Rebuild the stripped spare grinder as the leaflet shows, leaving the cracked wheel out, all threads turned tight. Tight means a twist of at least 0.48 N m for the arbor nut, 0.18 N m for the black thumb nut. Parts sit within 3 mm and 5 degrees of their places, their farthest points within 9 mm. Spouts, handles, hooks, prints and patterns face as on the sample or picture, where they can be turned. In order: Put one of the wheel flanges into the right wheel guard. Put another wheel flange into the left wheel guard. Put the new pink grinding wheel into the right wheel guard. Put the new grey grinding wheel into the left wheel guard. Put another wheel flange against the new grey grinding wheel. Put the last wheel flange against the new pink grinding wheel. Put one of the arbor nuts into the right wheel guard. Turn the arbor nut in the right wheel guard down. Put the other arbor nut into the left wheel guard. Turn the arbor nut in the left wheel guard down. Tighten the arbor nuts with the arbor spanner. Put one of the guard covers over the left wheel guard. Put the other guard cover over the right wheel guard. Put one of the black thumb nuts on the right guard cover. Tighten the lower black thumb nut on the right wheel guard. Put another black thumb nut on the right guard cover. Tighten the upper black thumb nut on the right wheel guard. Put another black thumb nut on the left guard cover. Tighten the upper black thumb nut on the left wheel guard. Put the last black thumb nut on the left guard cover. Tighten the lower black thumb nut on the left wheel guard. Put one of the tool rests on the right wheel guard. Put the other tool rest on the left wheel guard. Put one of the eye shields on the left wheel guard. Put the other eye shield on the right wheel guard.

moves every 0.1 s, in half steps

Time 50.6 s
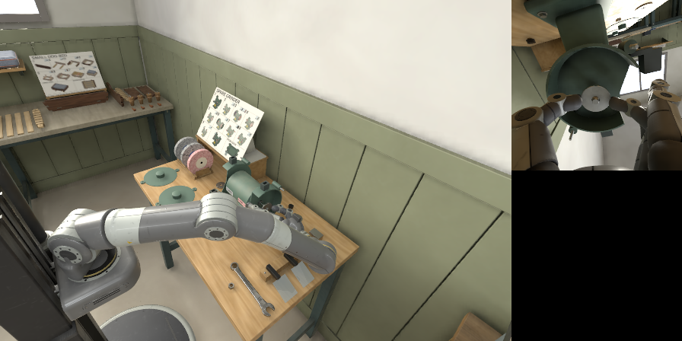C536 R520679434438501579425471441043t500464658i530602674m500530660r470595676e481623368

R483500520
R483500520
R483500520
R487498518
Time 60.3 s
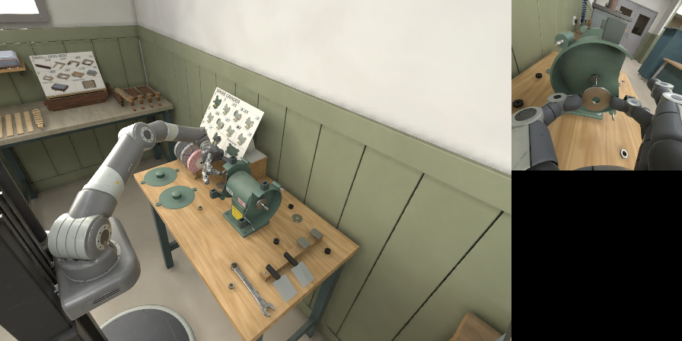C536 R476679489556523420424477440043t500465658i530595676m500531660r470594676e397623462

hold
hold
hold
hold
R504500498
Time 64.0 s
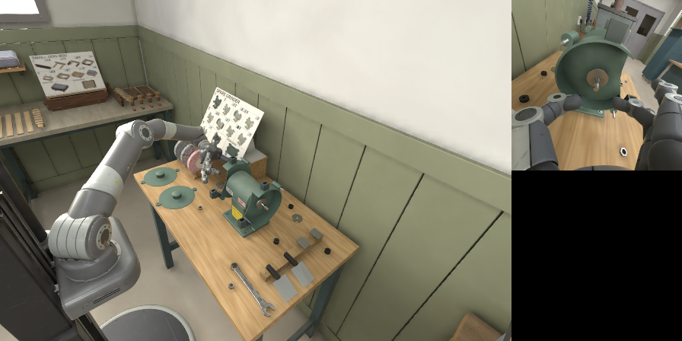C536 R473679492560527425429475434047t500464659i530604671m500534660r470604672e396621462

R446482538511472520500t500499500i500519488r500516490
R451482534509472521500i500515489r500515489
R457484533508472520500i500510492r500512491
R461484531508472520500e490432466
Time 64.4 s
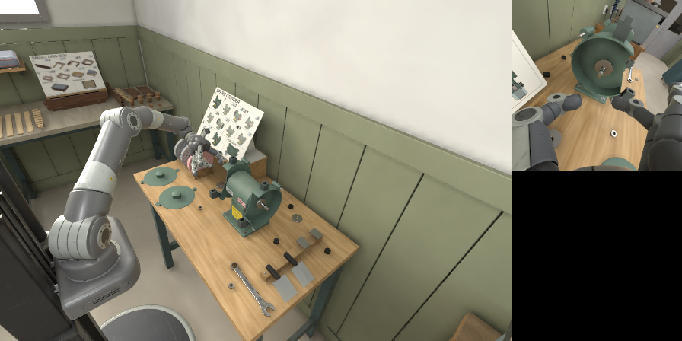C536 R463675500570541442450471419048t500463659i530622659m500535661r470622660e389605456

R463486528507472517500i500504497r500505496e494438467
R469490523507476515500
R481494513503486510500
hold
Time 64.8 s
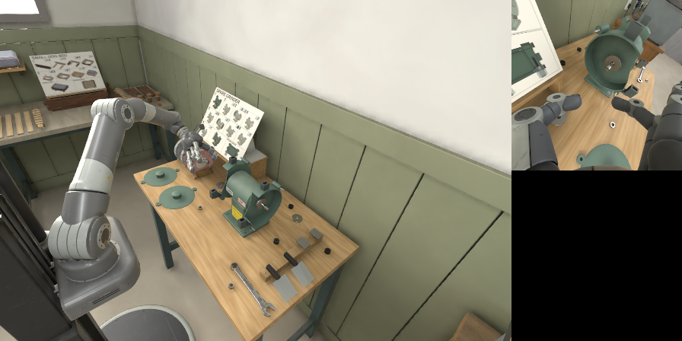C536 R457673505574550454465470411048t500463659i530625657m500535661r470624657e388595450

hold
hold
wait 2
R501500498
R502500497
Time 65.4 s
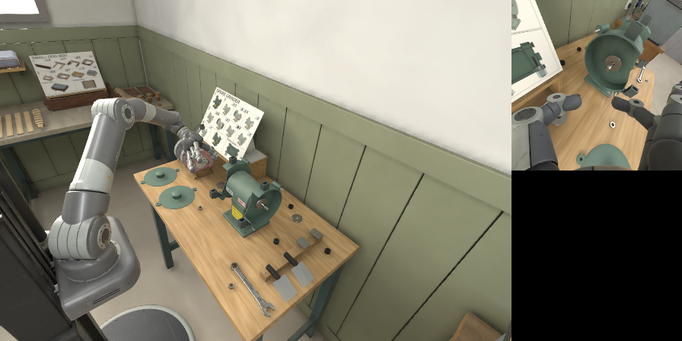C536 R457673504573550453464470412048t500463659i530625657m500535661r470624657e388595450

hold
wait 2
Rt500497503i500498501m500503503r500499501
R500500500t500487511i500491507m500515511r500491507
Rt500466519i500479515m500534518r500479515
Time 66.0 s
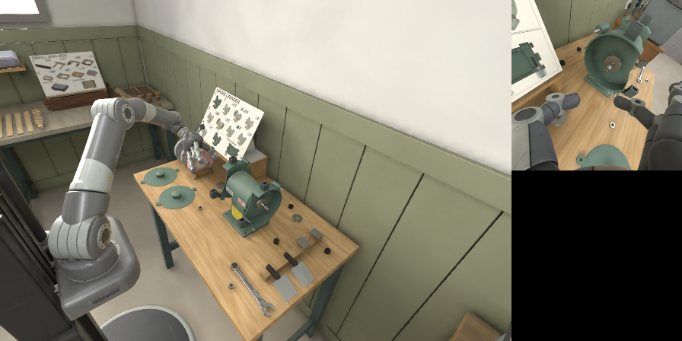C536 R458673504573550453464470412063t500457665i530620661m500543668r470620661e388595450

Rt500456516i500472517m500545515r500471518
Rt500459508i500474515m500539507r500475514
Rm500523500r500484508
Rt500485497m500510498
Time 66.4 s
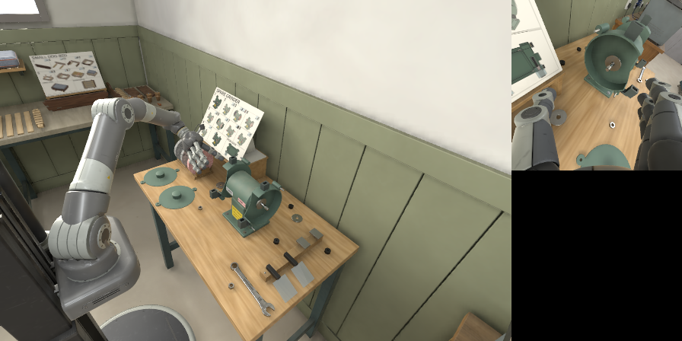C536 R458673504573550453464470412152t500412677i530592678m500588679r470593677e388595450

Ri500497501m500504499r500497501
hold
R494498505502494504500t500506499i500491500m500491500r500491500
R482494515503486510500t500512500i500488500m500487500r500488500
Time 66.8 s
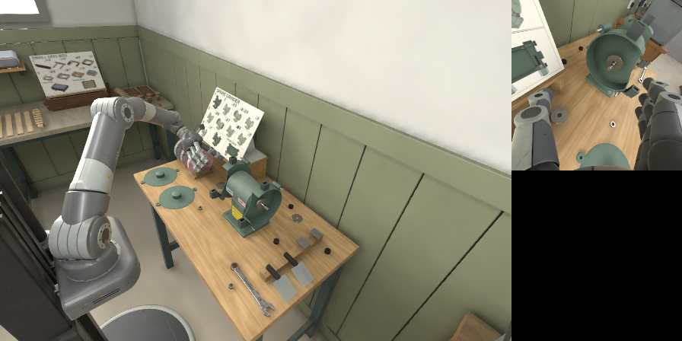C536 R457673505574552456468470410151t500411676i530586679m500585679r470586679e388594450

R472490519505478513500t500512500i500489500m500488500r500488500
R467490523506472516500t500509499i500490499m500489499r500489499
R466492525505470518500t500507500i500490500m500489500r500489500
R466494525505470518500t500507500i500489500m500488500r500489500
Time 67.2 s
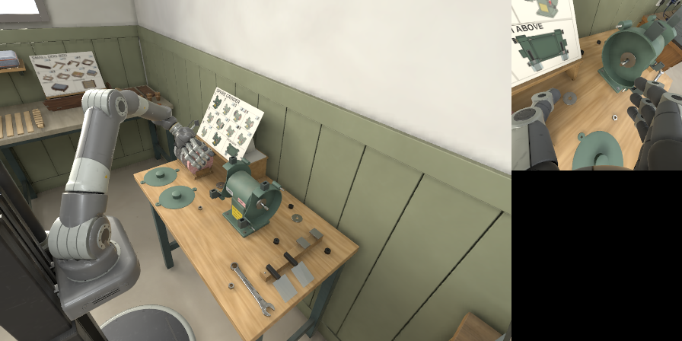C536 R449672511574562474491470405124t500423676i530572678m500570678r470571678e388585443

R466494525507472517500t500507500i500489500m500488500r500488500
R466494525507472517500t500507500i500489500m500488500r500488500
R466496525507470517500t500507500i500489500m500488500r500488500
R464500526507470517500t500508500i500489500m500488500r500488500
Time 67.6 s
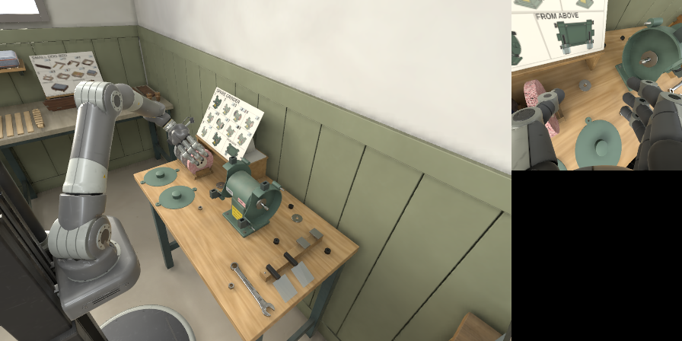C536 R441671517569572493516475404102t500430676i530559678m500556678r470557678e389577435

R463502525507470517500t500509500i500489500m500488500r500488500
R461504524507470517500t500510500i500489500m500488500r500488500
R460504526508470516500t500511500i500488500m500488500r500488500
R459506527511470515500t500511500i500488500m500488500r500488500
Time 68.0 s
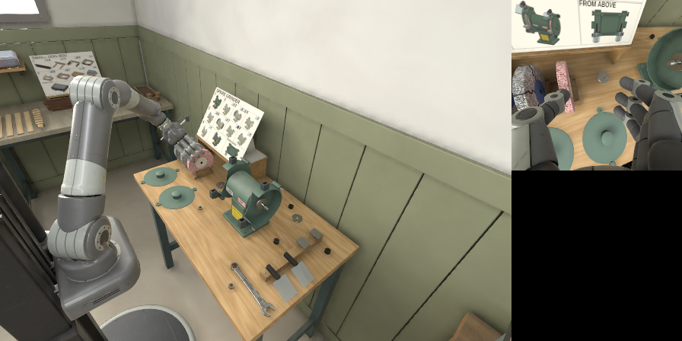C536 R432673523560579513540484410078t500441676i530546678m500542678r470543678e391571428

R456510530511472515500t500511500i500488500m500488500r500488500
R454512534510472517500t500510500i500488500m500489500r500488500
R467518533511474515500t500511500i500489500m500495500r500495500
R492524529511480512500t500512500i500494500m500496500r500495500
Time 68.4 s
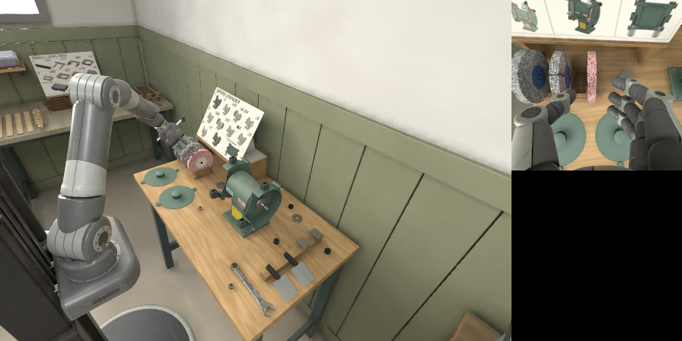C536 R424676531546583530559496419056t500452677i530532678m500532678r470532678e394569425

R506522519509486509500t500512500i500496500m500498500
Rt500512499
Rt500503499i500497500m500498500r500498500
Rt500511497i500493498m500493498r500493498
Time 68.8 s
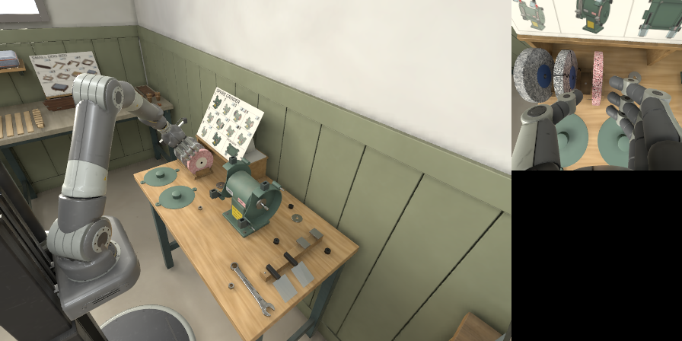C536 R424678533543584534562500422043t500463676i530529678m500529678r470530678e396569425

Rt500503500i500499500m500499500r500499500
R503502500t500511498i500496499m500496499r500495499
Rt500501501i500503501m500503501r500503501
Rt500501501
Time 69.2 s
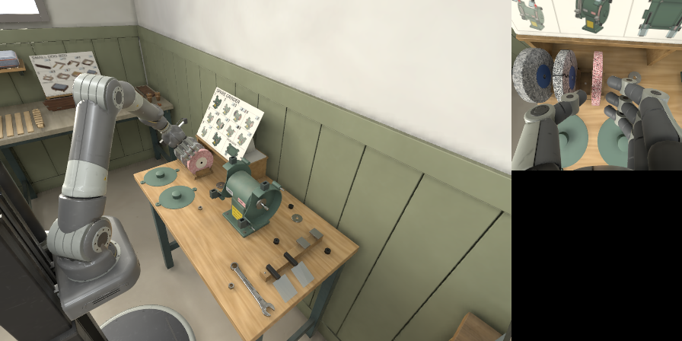C536 R425678533543584534562500422034t500470675i530527678m500527678r470527678e396569425

R502502501t500501501i500499501m500499501r500499501
R508512503t500502500i500498500m500499500r500498500
R514524508t500511497i500492498m500493498r500493498
R516528512499502502500t500503499i500497499m500498499r500498499
